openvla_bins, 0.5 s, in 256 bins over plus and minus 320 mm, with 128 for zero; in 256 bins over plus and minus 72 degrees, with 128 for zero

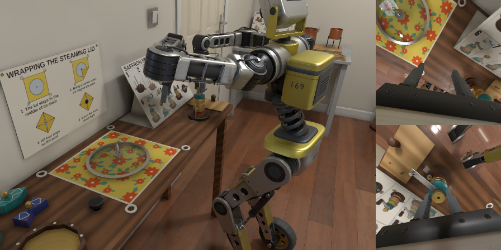R 54 -169 1358, -1 88 47, 49 42 -77, 35. L -87 -114 1148, -19 85 49, 13 -47 87, 66. Base. Camera 645, 1 -88 -48

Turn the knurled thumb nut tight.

128 128 128 128 128 128 1 128 128 128 128 128 128 153 128 128 128
